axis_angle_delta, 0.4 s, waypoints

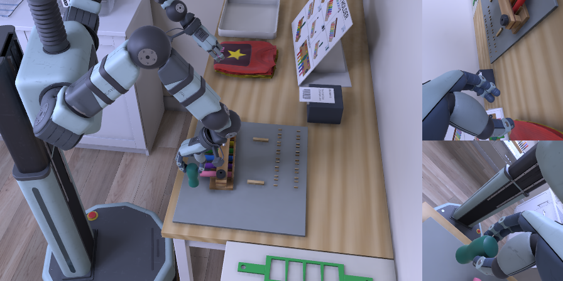R 368 -187 916, 0 -1 -100, -94 34 0, 27, tips 13 19 104, 20 59 105, 5 58 105, -9 35 47. L 479 310 933, 46 27 -85, -50 86 0, 36, tips 13 -15 104, 20 -64 105, 5 -64 105, -8 -34 56. Base. Camera 379 -1062 1908, 4 70 -71, 100 -9 -4

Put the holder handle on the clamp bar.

right position: 5.6 8.4 0.9; rotation: 0.01 0.01 1.00 19.7; gripper: 1.2; thumb: 0.1 1.5 -0.4; index: -0.1 -0.8 -0.2; middle: 0.0 -0.9 -0.3; ring: 0.0 0.0 0.0
left position: 0.1 0.0 -0.1; rotation: -0.49 0.87 0.02 0.3; gripper: 3.6; thumb: 0.0 0.0 0.0; index: 0.0 0.0 0.0; middle: 0.0 0.0 0.0; ring: 0.0 0.0 0.0
base: 0.0 0.0 0.0
